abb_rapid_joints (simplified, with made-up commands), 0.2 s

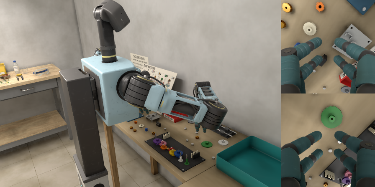R joints 62 28 -77 91 -114 90 20, 474 -88 92, -1 0 -100, -76 -65 1, 20, tips 19 -18 132, 19 19 131, -19 18 131, -19 -18 131. L joints 96 77 -122 131 -107 69 97, 337 277 91, 0 0 -100, 76 64 0, 20, tips 18 18 131, 19 -18 131, -19 -18 131, -19 18 131. Torso joints 798. Base. Camera -249 -930 727, 39 85 -36, 89 -45 -8
T_ROB_R: MoveAbsJ [62.4,27.8,-76.6,90.8,-113.7,90.2,19.6], v10, fine, tool0;
T_ROB_R: g_MoveTo 20.3;
T_ROB_R: Set_thumb [18.6,-18.0,131.5];
T_ROB_R: Set_index [18.6,18.5,131.3];
T_ROB_R: Set_middle [-18.6,18.4,131.1];
T_ROB_R: Set_ring [-18.6,-18.0,130.8];
T_ROB_L: MoveAbsJ [95.6,76.7,-122.5,130.5,-107.4,68.6,96.9], v10, fine, tool0;
T_ROB_L: g_MoveTo 20.3;
T_ROB_L: Set_thumb [18.5,18.2,131.0];
T_ROB_L: Set_index [18.6,-18.2,131.1];
T_ROB_L: Set_middle [-18.6,-18.3,131.0];
T_ROB_L: Set_ring [-18.6,18.3,131.2];
Set_torso [798.4];
Set_base [0.0,0.0,0.0];

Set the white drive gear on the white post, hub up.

T_ROB_R: MoveAbsJ [64.9,26.1,-75.6,76.7,-112.5,87.3,7.8], v300, fine, tool0;
T_ROB_R: g_MoveTo 20.1;
T_ROB_R: Set_thumb [18.6,-17.3,131.4];
T_ROB_R: Set_index [18.6,18.6,131.2];
T_ROB_R: Set_middle [-18.6,18.7,131.1];
T_ROB_R: Set_ring [-18.6,-18.3,130.9];
T_ROB_L: g_MoveTo 20.5;
T_ROB_L: Set_thumb [18.5,18.1,131.0];
T_ROB_L: Set_index [18.6,-18.3,131.1];
T_ROB_L: Set_middle [-18.6,-18.0,130.6];
T_ROB_L: Set_ring [-18.6,18.0,130.8];
Set_base [0.0,0.1,0.0];
